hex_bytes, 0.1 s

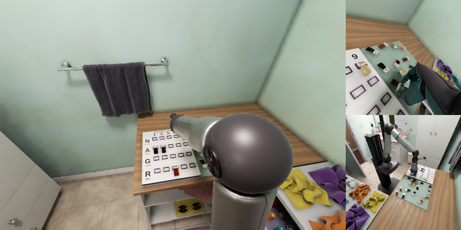R 121 552 460, 1 100 1, 88 -1 48, 8, tips 15 31 124, 15 64 125, 7 44 64, -10 41 57, -22 41 52. Base. Camera 639, 0 61 80, 100 0 0

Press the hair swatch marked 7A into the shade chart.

8B477881A7FC7FB8BCFFF800800800800800800800800800800800800800800800800800800
